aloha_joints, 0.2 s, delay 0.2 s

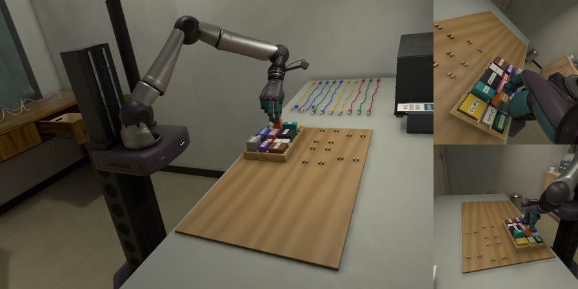R joints -64 48 -29 72 -9 89 129, 458 295 877, -1 -3 -100, 2 -100 3, 18, tips 16 33 125, 22 66 127, 3 66 127, -10 40 66, -21 39 60. Torso joints 578. Base. Camera 861 -785 1300, -49 77 -40, 87 47 -17
[-1.112, 0.844, -0.499, 1.248, -0.149, 1.560, 2.259, 0.19, 0.016, 0.033, 0.125, 0.022, 0.066, 0.127, 0.003, 0.066, 0.127, -0.010, 0.040, 0.066, -0.021, 0.039, 0.060, 0.578, 0.000, 0.000, 0.000]

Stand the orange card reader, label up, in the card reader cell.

[-1.110, 0.862, -0.495, 1.248, -0.150, 1.552, 2.255, 0.04, 0.015, 0.044, 0.122, 0.021, 0.061, 0.126, 0.004, 0.061, 0.126, -0.010, 0.040, 0.066, -0.021, 0.039, 0.060, 0.578, 0.000, 0.000, 0.000]
